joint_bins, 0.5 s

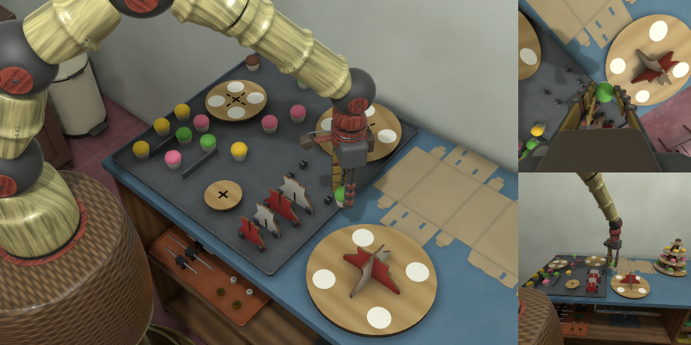R joints 38 26 27 83 1 44 0, 525 -377 933, 0 1 -100, -62 -78 -1, 39. Torso joints 248. Base. Camera -144 -846 1899, 45 50 -74, 68 -73 -7

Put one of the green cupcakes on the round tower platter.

139 157 129 106 129 119 119 75 128 128 128 128
